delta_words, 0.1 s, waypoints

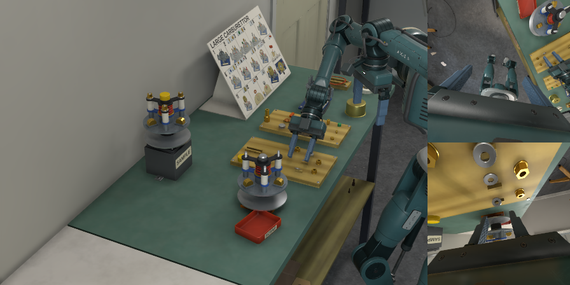R 248 1130 1772, -33 69 -65, 89 0 -45, 45. L 377 806 1477, 0 100 0, -30 0 96, 110. Base. Camera 1198, -1 52 85, 100 2 0

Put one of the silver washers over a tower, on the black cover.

R down 8 tipaway 1 close 10 L right 0 B499500500
